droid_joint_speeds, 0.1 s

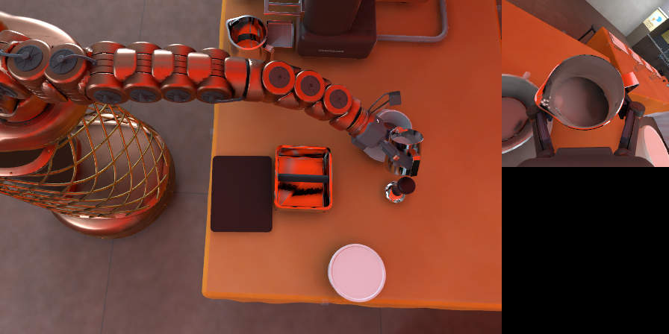R joints 14 29 -9 4 103 -9 -135, 1003 -131 119, 86 -40 -31, -13 -77 63, 76. Torso joints 591. Camera 648 -431 1024, -1 27 -96, 100 4 0

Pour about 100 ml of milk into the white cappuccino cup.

[0.00, 0.00, 0.00, 0.00, 0.00, 0.00, 0.00, 0.31, 0.000]
